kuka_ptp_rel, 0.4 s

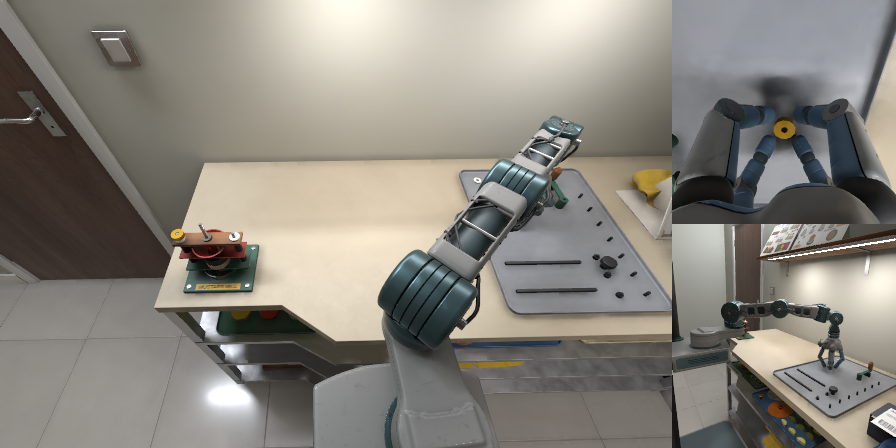R joints -4 50 75 28 -1 77 -89, 609 -383 23, 0 0 -100, 72 69 0, 38, tips 0 -29 157, 28 0 157, 0 28 157, -28 0 157. Torso joints 588. Base. Head -3 52. Camera 16 159 734, 62 -3 -78, -5 -100 0

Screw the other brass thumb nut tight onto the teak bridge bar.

GRIP(26.4)
SET_thumb({thumb_x 0.0, thumb_y 6.1, thumb_z 0.0})
SET_index({index_x -7.3, index_y 0.0, index_z -0.1})
SET_middle({middle_x 0.0, middle_y -7.3, middle_z 0.0})
SET_ring({ring_x 7.7, ring_y 0.0, ring_z -0.1})
